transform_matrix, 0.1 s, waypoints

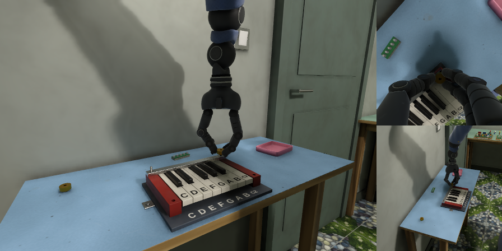R 334 -730 868, -2 -1 -100, -82 58 1, 12, tips 0 -19 177, 15 15 177, -15 16 178. Base. Camera 608 -241 1047, -33 -92 -20, -94 34 -1
matrix: -0.578 -0.816 -0.015 0.334 -0.816 0.578 -0.007 -0.730 0.015 0.008 -1.000 0.868; gripper: 0.012; thumb: 0.000 -0.019 0.177; index: 0.015 0.015 0.177; middle: -0.015 0.016 0.178
base: 0.000 0.000 0.000

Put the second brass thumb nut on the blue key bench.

matrix: 0.179 -0.984 -0.009 0.334 -0.984 -0.179 -0.009 -0.729 0.007 0.010 -1.000 0.867; gripper: 0.000; thumb: 0.000 -0.008 0.172; index: 0.015 0.009 0.175; middle: -0.015 0.008 0.175
